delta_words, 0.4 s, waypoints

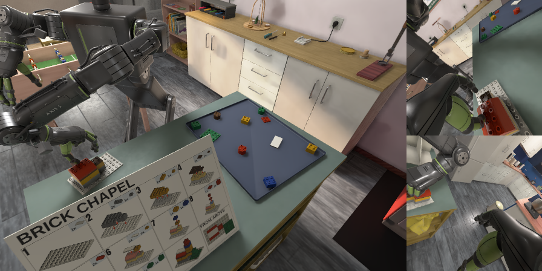R -596 399 630, 0 100 0, -22 0 -98, 96, tips 15 -12 123, 21 106 124, 4 106 125, -13 107 122, -28 104 102. L -387 541 479, 4 100 4, -57 6 -82, 49, tips 16 -16 123, 24 -80 126, 6 -80 125, -10 -41 66, -21 -39 60. Base. Camera 626, 1 69 73, 100 -1 0

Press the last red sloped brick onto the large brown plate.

R near 1 tipaway 0 L right 3 down 11 away 2 tipaway 2 tipright 1 open 6t499507502i500500500m500500500r500500500l500500500
